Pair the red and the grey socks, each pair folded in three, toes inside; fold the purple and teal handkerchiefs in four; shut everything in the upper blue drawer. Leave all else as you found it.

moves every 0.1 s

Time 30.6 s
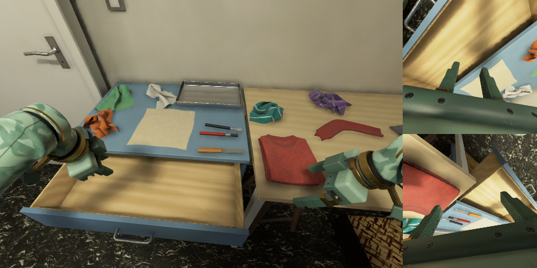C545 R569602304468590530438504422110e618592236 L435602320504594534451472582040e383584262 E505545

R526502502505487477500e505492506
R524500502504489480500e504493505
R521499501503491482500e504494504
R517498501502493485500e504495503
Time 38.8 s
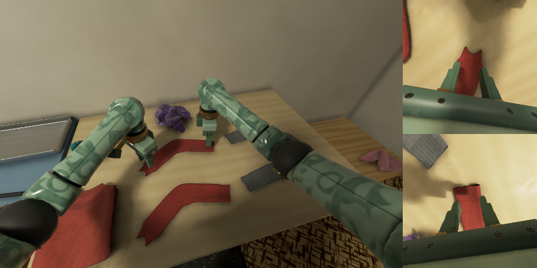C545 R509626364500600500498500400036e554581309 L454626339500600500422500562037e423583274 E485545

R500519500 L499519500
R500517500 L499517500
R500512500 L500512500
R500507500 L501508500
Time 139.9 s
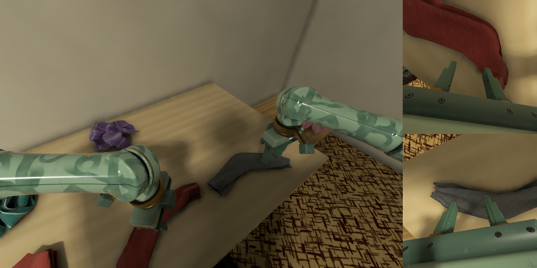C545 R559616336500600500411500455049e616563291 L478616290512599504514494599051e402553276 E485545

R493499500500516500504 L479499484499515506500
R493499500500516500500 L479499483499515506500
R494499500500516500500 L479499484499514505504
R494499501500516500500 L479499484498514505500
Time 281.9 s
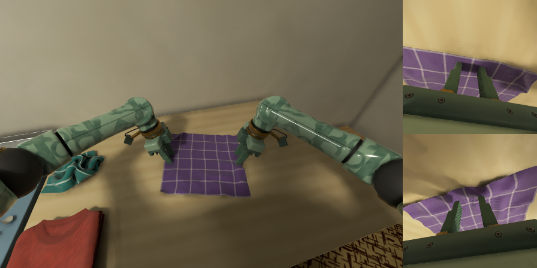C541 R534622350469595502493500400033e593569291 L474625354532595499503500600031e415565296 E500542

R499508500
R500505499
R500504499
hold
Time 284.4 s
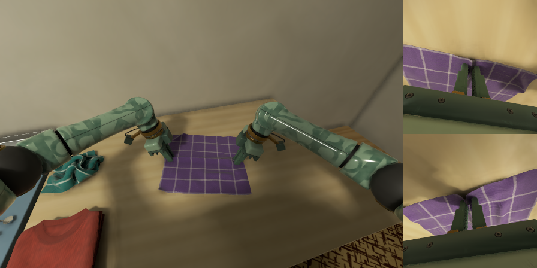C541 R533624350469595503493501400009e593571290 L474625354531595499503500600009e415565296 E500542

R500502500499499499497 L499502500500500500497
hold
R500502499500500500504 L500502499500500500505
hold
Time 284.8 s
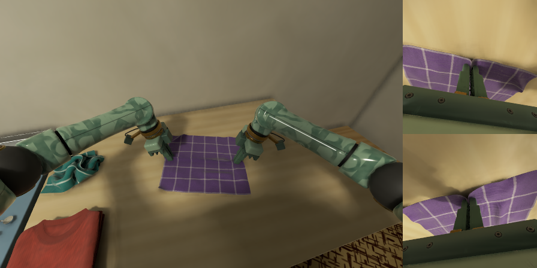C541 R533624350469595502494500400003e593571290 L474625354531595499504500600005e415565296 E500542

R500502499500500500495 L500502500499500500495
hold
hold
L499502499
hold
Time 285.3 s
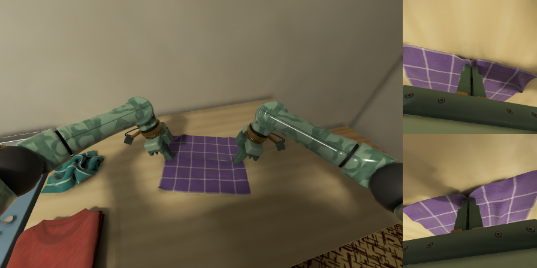C541 R533624350469595503494501400002e593571290 L474625354531595499504500600002e415565296 E500542

hold
R500491500 L499491500501499500500
R500481501501500500500 L499481501
R500474501502500500500 L500474501502500500500
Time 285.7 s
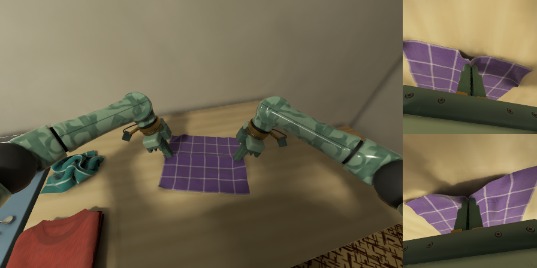C541 R533619350469595504493502400002e594569290 L473619354531595500503499600002e414563296 E500542

R500474500 L500474500
R500475501501500500500 L499475501502500500500
R500476501502500500500 L499475501
R499475501502500500500 L500475501501500500500
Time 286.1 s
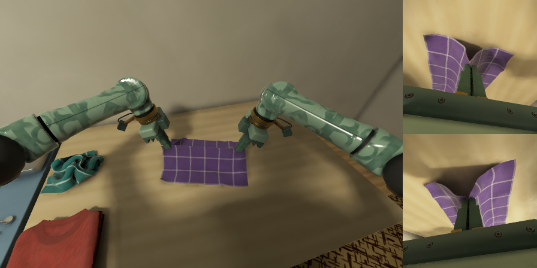C541 R533608351469595506493504400002e596564291 L473608355531595503503496600002e411557296 E500542

R499475501502500499500 L500475501502500500500
R500477505504499499500 L500478503504500500500
R501480508506498500500 L500479505506499500500
R502480509507498500500 L501480506507498499500
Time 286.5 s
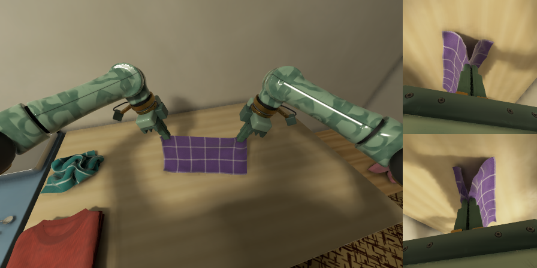C541 R534599354470594512495511401002e596559293 L473598357531594510502489599002e409553296 E500542

R502480509507499500500 L501480506507498499500
R501480509507499500500 L500480505507498500500
R501480509507498500500 L500480506507498500500
R501480509507498500500 L501480506507499500500
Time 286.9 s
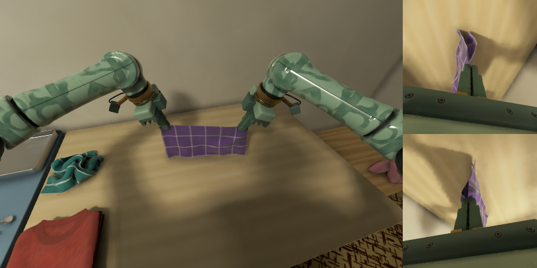C541 R534590358469593521497521402002e597556293 L474590360531593521499479598002e407550296 E500542

R501481509506499500500 L501482505506499500500
R501488505504499500500 L501488502504499500500
L500495501
R500499500
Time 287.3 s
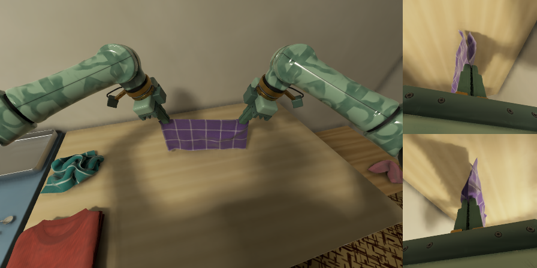C541 R534586360469592525499526403002e597554293 L474586361531592525498474597002e407548296 E500542

hold
hold
hold
hold
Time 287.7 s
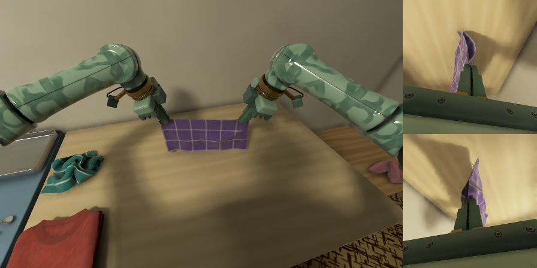C541 R534586360469592525499526403002e597554293 L474586361531592525498474597002e407548296 E500542

hold
R500506497507500499500 L500506497507500500500
R500512495515500499500 L500512495514500500500e481511489
R500514493517500500500 L499514493517500500500
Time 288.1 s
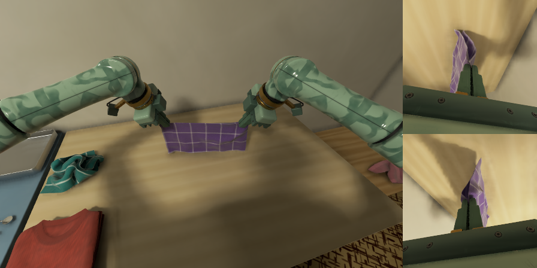C541 R534589359470588538499539408002e601558291 L474589359531587538498461592002e403550294 E500542

R500514492517500501500 L500514492517500500500
R500515487515500500500 L500515486515500499500
R500517480513500500500 L500517480513500500500
R500518476511500500500 L500518477512500500500
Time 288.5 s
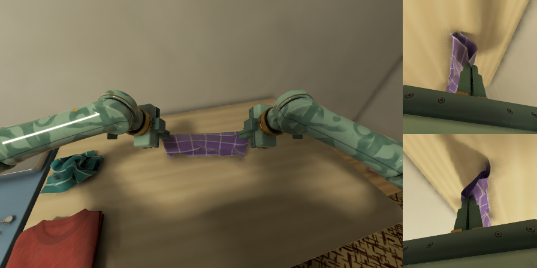C541 R534596352470577556499558419002e609567282 L474596353531577556498442581002e395558287 E500542

R500518477510500500500 L500518477511500500500
R500518478508500500500 L500517478508500500500
R500518478506500500500 L500517478505500500500
R500518479504500500500 L500518478504500500500
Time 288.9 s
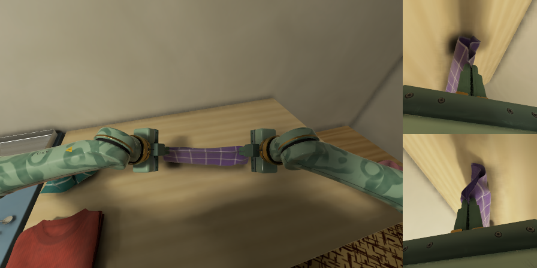C541 R534604342470570564499567426002e613574274 L474604343531570564497433574002e390565281 E500542

R500518479503500500500 L500518479504500500500
R499518479504500500500 L499518479503500500500
R500517479504500500500 L500518479503501500500
R501515481 L500515480503501500500
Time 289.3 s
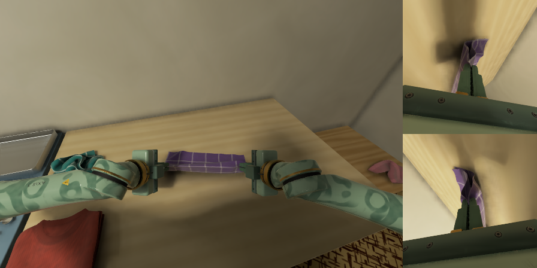C541 R534612333470567568499571429002e616579266 L474612334532567567498430571002e388571275 E500542

R500513482501500500500 L500513482
R500513482 L500513483
R500513483501500499500 L500512483501500500500
R500512483 L500512483
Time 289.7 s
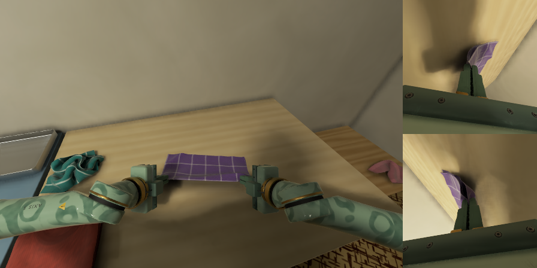C541 R534618326470566568499572430002e617582261 L473617326532566568498428570002e386576271 E500542

R500511483501500500500 L500511483
R500508486 L499508486
R500505490 L499505490
R500504492 L500503491
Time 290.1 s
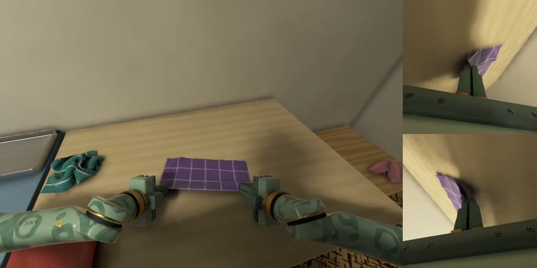C541 R534621320470566569499572431002e618584257 L473621321532566568498428570002e386578267 E500542

R500503492 L500503492
R500501495 L500502495
R500500498
hold
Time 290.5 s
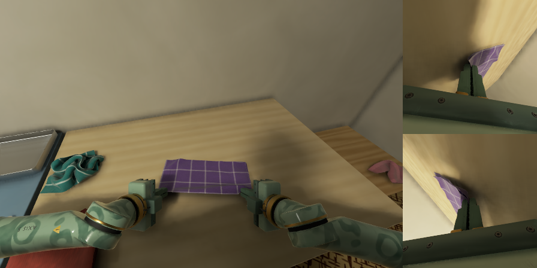C541 R534622319470566569499572431002e618585256 L473622319532566568498428570002e385579266 E500542

hold
hold
R509499499 L509499499
R518500499 L518499499
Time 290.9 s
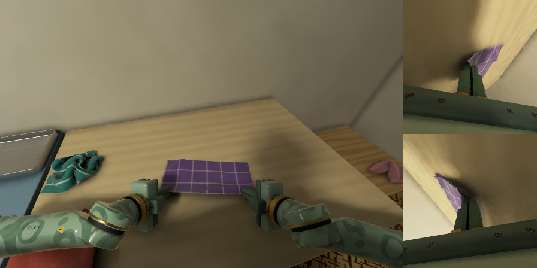C541 R537621318470566569499572431002e620584255 L476621319532566568498428570002e387580267 E500542

R525500499499500500500 L525499498e522511515
R530500498 L530500498499500500500
R535499498499500500500 L535499498
R539499498499500500500 L538499498499500500500
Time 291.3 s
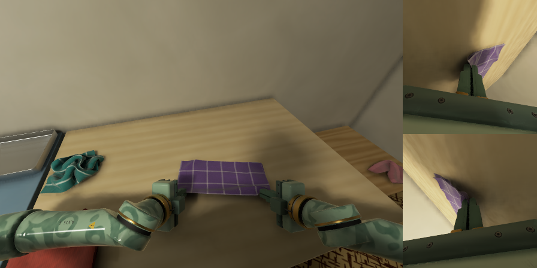C541 R550622318470567568499571429002e629574248 L490622318532566567498429571002e398586274 E500542

R542499498499500500500 L542499497499500500500
R544500498498500500500 L544499497498500500500
R545500498 L544499497e546511513
R545499498499500500500 L544499497499500500500e545508511
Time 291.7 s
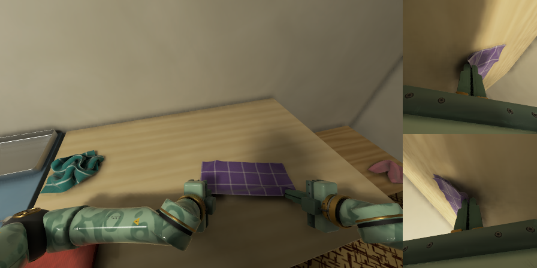C541 R570622317470569566499569428002e637559238 L509622318532568566498431572002e418593280 E500542

R543499497499500500500 L542499497499500500500e544507507
R540499497499500500500 L540499497e541505504
R537500498499501500500 L536499498499500500500e536503503
R532500499499501500500 L531499498e531501502
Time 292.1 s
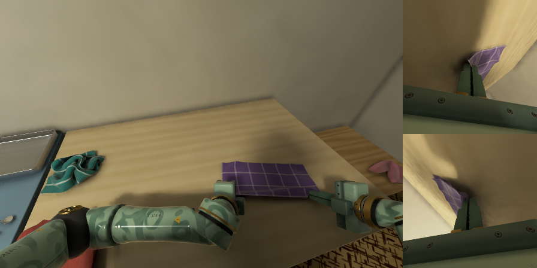C541 R587622316470570565499568427002e639546231 L526622317531570565498433574002e436596282 E500542

R526499499499500500500 L526499498
R520499499499500500510 L520499498499500499510
R511499499500500500507 L510499499499500499507
R504498499500500500504 L503498499500500500509
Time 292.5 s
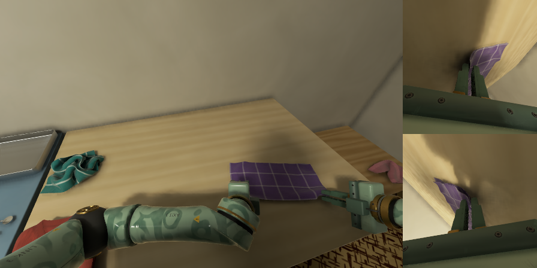C541 R594622315470570564499567426008e639542228 L533622316531570564497433574008e445596282 E500542

R501498497 L499498498
R501498495 L497497495
R503498492 L495498491
R506498488 L494498488
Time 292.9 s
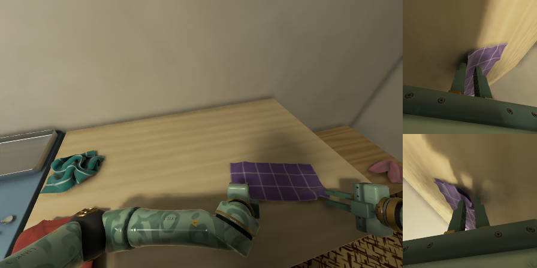C541 R595621313470570564499567426016e640540227 L532621313531570564497433574016e444597281 E500542

R507496485 L493497486
R507495485500500500503 L493495485500500500503
R504497490 L495496491
L498499497
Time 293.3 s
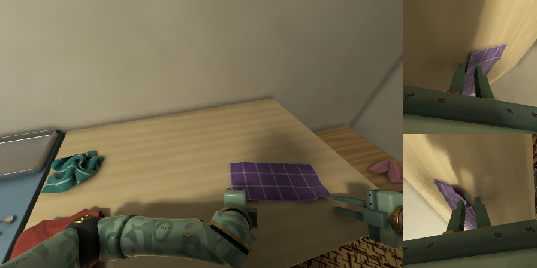C541 R598619308470570564499567426019e639535223 L529619309531570564497433574019e442599279 E500542

hold
hold
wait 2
R500492501494502501500 L496491500494498499500
R499484502489504502503 L492483500489495499503
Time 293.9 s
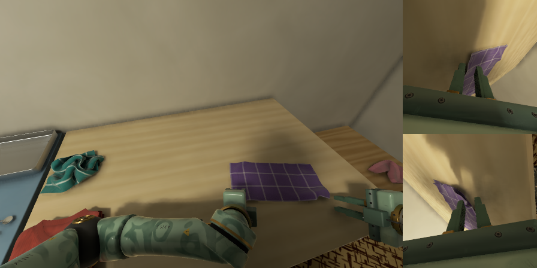C541 R598618308470572562497564424019e639532224 L529618309531572562496436577019e442599278 E500542

R495482502486504502500e497478512 L490479500487494499500e509500499
R495480502485504502504 L490479499486493499503e511500500
R495480502485505503500 L490478499485493499500
R494480502485505503506 L490478499485493499500
